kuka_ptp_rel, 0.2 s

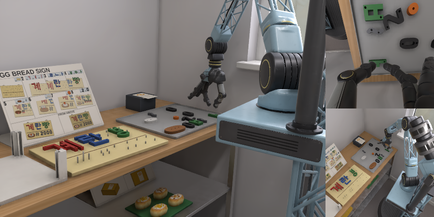R joints 52 35 12 110 -12 36 -21, 517 -417 81, 0 0 -100, 98 -20 0, 19, tips 0 -22 176, 30 121 160, 0 20 178, -30 125 157. Torso joints 531. Camera -266 1140 490, 55 -80 -25, -82 -58 3

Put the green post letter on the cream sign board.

PTP_REL {A1 2.06, A2 1.63, A3 0.40, A4 -1.39, A5 -1.39, A6 -0.03, A7 -5.02}
GRIP(18.5)
